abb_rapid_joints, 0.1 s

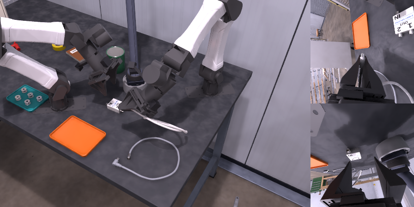R joints 104 -41 148 44 114 42, 56 -108 64, 29 52 -80, -83 55 6, 64. L joints 53 -4 129 9 71 80, 221 -68 116, 16 -74 -66, -27 61 -75, 12. Camera 954 -91 844, -70 13 -70, 16 99 2
T_ROB_R: MoveAbsJ [103.5,-40.6,147.6,44.3,113.6,42.4], vmax, fine, tool0;
T_ROB_R: g_MoveTo 64.3;
T_ROB_L: MoveAbsJ [52.5,-4.0,129.5,8.7,71.0,80.5], vmax, fine, tool0;
T_ROB_L: g_MoveTo 11.5;

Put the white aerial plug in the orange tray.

T_ROB_R: MoveAbsJ [111.8,-47.1,148.2,43.1,112.5,44.3], vmax, fine, tool0;
T_ROB_L: MoveAbsJ [56.2,1.6,122.8,11.7,74.4,84.9], vmax, fine, tool0;
T_ROB_L: g_MoveTo 1.5;
